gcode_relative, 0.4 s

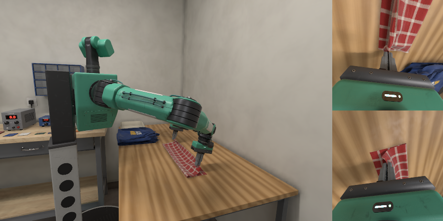R 503 -430 50, -23 8 -97, -93 28 24, 3. L 644 -7 50, -23 7 -97, -93 28 24, 2. Base. Camera -98 -1018 477, 54 83 -15, 84 -55 1

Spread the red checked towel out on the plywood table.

T1 G91 G1 X1.6 Y-0.3 Z-3.0 A0.0 B0.0 C0.0 S2.2
T2 G91 G1 X2.4 Y-0.9 Z-3.3 A0.1 B0.4 C0.0 S0.0
